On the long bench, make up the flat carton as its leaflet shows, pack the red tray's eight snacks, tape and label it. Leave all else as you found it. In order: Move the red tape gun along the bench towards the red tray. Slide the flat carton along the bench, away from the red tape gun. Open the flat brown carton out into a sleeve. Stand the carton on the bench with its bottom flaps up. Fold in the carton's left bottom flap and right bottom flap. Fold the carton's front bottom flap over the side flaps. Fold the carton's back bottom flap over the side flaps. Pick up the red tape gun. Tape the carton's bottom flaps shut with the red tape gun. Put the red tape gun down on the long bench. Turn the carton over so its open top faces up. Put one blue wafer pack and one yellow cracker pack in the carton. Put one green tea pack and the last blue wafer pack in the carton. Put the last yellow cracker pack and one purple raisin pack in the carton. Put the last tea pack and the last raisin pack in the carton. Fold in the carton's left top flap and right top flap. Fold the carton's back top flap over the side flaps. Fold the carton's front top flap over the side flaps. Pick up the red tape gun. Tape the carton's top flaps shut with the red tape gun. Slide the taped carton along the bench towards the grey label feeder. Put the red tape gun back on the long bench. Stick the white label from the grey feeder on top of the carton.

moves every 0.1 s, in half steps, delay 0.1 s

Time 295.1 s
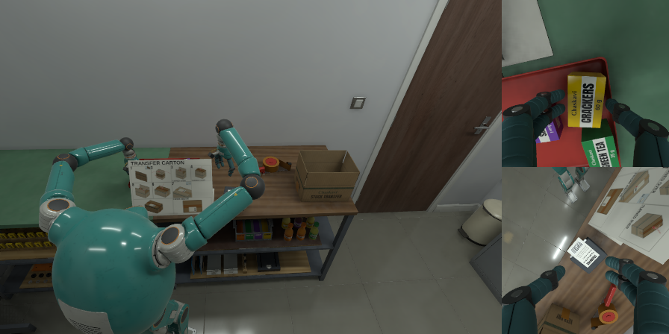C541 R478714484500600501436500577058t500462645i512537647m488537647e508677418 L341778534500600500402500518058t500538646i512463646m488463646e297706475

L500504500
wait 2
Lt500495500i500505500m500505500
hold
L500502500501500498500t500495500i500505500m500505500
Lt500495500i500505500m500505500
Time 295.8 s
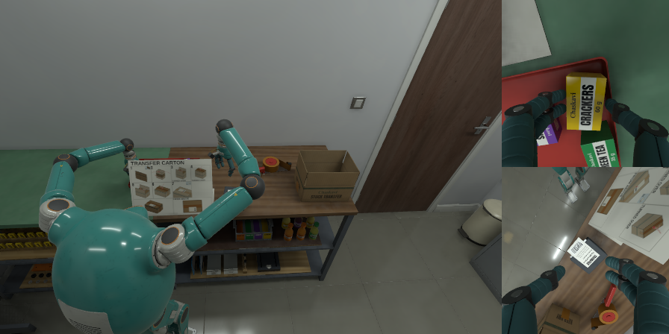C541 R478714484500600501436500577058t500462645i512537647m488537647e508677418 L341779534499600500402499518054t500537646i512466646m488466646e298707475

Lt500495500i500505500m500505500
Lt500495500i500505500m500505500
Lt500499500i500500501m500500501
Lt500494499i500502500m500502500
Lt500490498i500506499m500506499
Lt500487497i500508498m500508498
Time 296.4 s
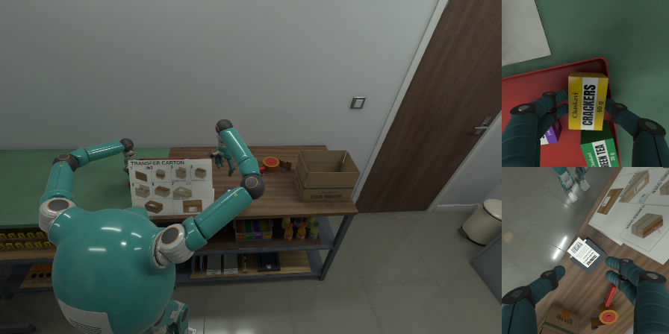C541 R478714484500600501436500577058t500462645i512537647m488537647e508677418 L341779534500600500402500518047t500534646i512470647m488470647e297707475

R511506498 L500486500t500489498i500508498
R532520495 L500460500t500488498i500509498m500509498
R553534490 L502432501
R569544488 L503414499e496454499
R582552488 L503398499e499446497
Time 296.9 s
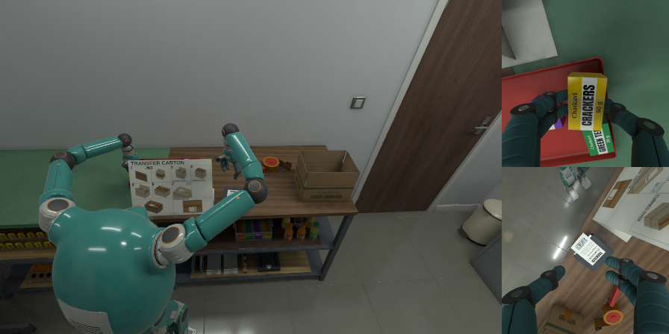C541 R487719482500600501436500577058t500462645i512537647m488537647e511679415 L341768534500600500402500518044t500532645i512471647m488471647e296703475

R591558486 L503388499e503448497
R596558485 L505380498500502500500e508448497
R597562486 L506380496e513448499
R598562484 L508382495e519450501
R598562484 L515384493e524450499
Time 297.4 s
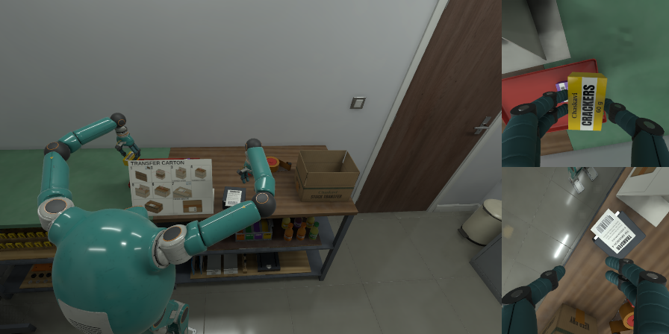C541 R512736478500600500436500577058t500462645i512537647m488537647e519686405 L342736533501600501402500519044t500532645i512471647m488471647e297689473

R596560485 L530390484499502502500
R591558486 L551404468
R586554488 L570424456500502500500
R577548489 L581444450500502500500e534466500
R567542492 L582462448e536460496
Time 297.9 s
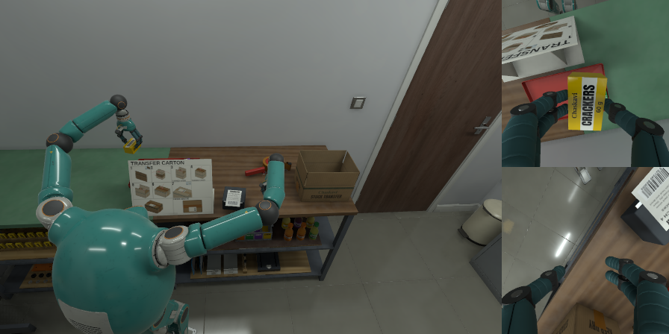C541 R538751474500600500436500576058t500462645i512537647m488537647e521692401 L355710525500600501402500521044t500532645i512471647m488471647e305676473

R559538491 L579470451500502500500e536466496
R549530491 L570476456e534478500
R539526493 L560482461498502499500e533486502
R527518497 L548484469498502499500e530488501
R511506500 L540484475
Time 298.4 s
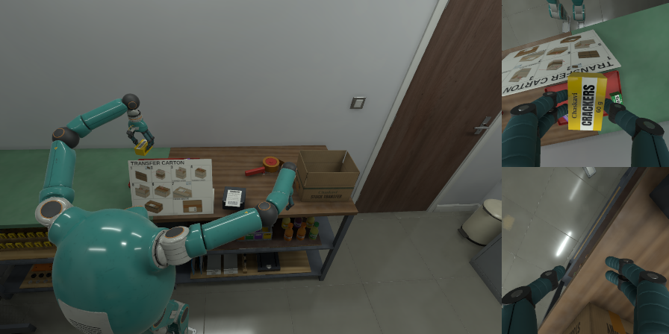C541 R552760472500600500435500576058t500462645i512537647m488537647e521698404 L375703513500600500403500522044t500532645i512471647m488471647e315669473

L526492482
L511498494
hold
hold
hold
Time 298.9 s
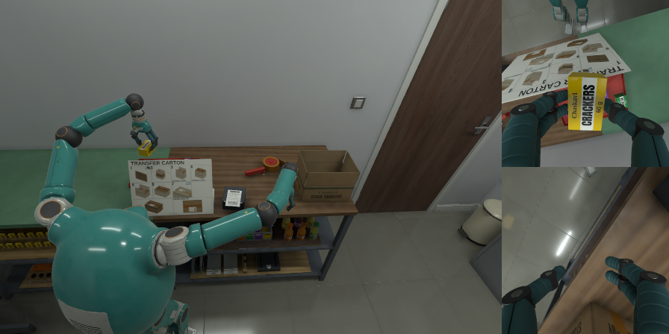C541 R552761472500600500435500576058t500462645i512537647m488537647e521698404 L379702510500600500403500523044t500532645i512471647m488471647e319667473

hold
hold
L497500501
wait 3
B500499502
B499498507
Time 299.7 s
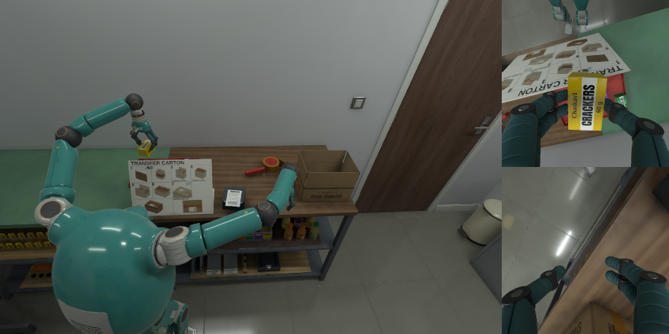C541 R552761472500600500435500576058t500462645i512537647m488537647e521698404 L379702510500600500403500523044t500532645i512471647m488471647e318667473

B498495515
B498491524
B497488532
B496486539
B496484546
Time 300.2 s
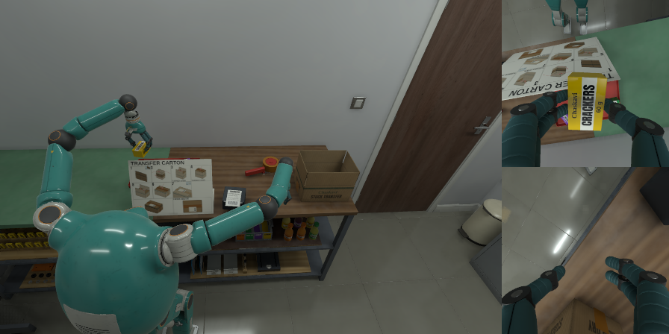C541 R548761484500600500429500571058t500462645i512537647m488537647e522698412 L372702507500600500401500514044t500532645i512471647m488471647e315667466

B495482552
B495479558
B495477564
B494475568
B494474572
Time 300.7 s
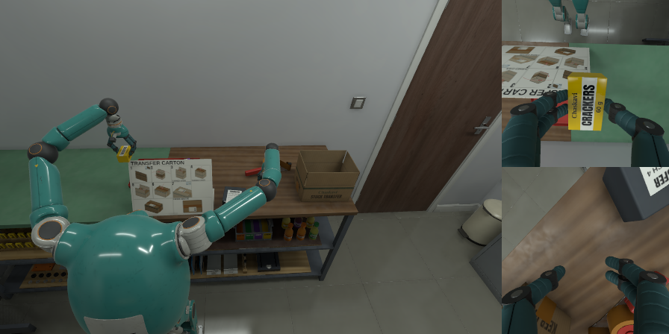C541 R532761512500600500415500553058t500462645i512537647m488537647e523698435 L355702496500600500400500492044t500532645i512471647m488471647e309667445

B494473575
B494472578
B493471580
B493471582
B494471581
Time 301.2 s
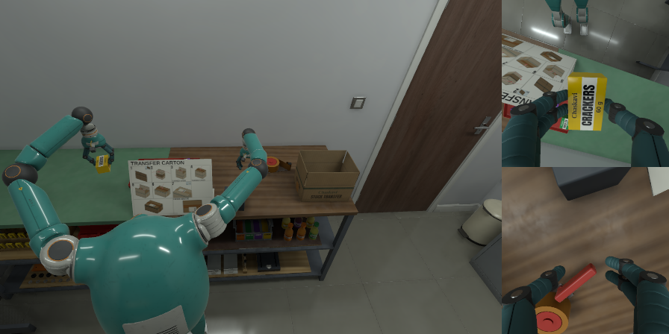C541 R501761543500600500403500526058t500462645i512537647m488537647e515698466 L337702475500600500407500463044t500532645i512471647m488471647e308667414

B494471580
B494471579
B494472577
B494474573
B494475570
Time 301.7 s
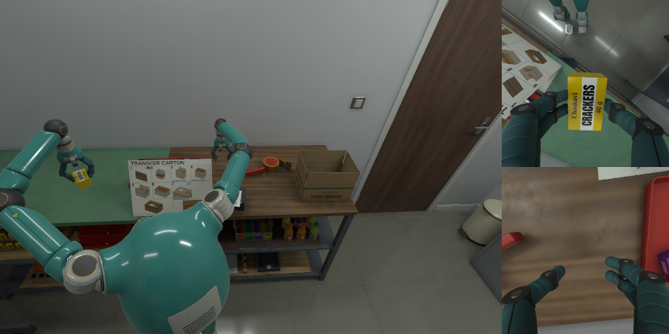C541 R462761564500600500400500495058t500462645i512537647m488537647e498698496 L327702450500600500423500437044t500532645i512471647m488471647e317667382

B494477565
B495479560
B495481554
B495483548
B496485541
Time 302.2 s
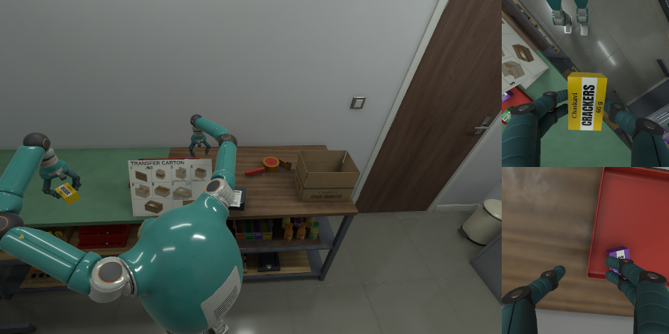C541 R429761572500600500404500472058t500462645i512537647m488537647e479698514 L323702429500600500440500420044t500532645i512471647m488471647e331667360

B497488534
B498491526
B498494518
B499496510
hold
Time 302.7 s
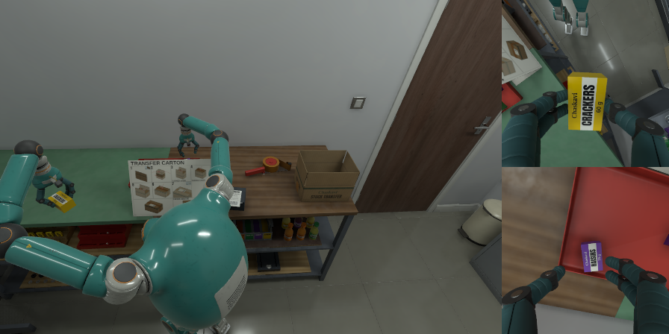C541 R413761573500600500407500462058t500462645i512537647m488537647e468698521 L323702420500600500448500414044t500532645i512471647m488471647e339667351

hold
hold
hold
hold
hold
R494522502500498500500
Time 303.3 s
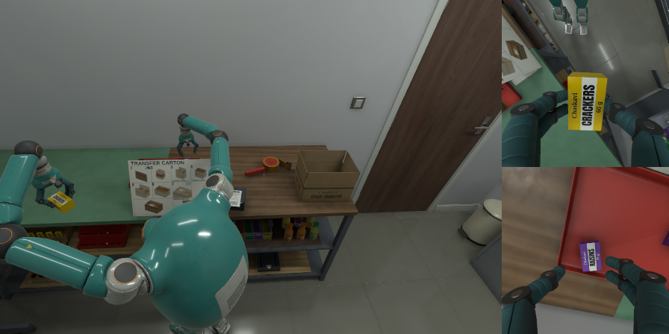C541 R413761573500600500407500462058t500462645i512537647m488537647e468698522 L323702419500600500449500414044t500532645i512471647m488471647e340667351

R486546503500494500500
R482566503500492500500
R482570503500494502500
R490566501
R498556502
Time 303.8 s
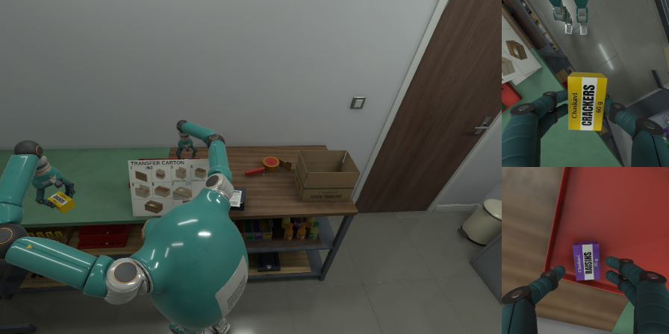C541 R409773573500600500409500458058t500462645i512537647m488537647e463705522 L323702419500600500449500414044t500532645i512471647m488471647e340667351

R502544500
R500534500
R500516500
hold
hold
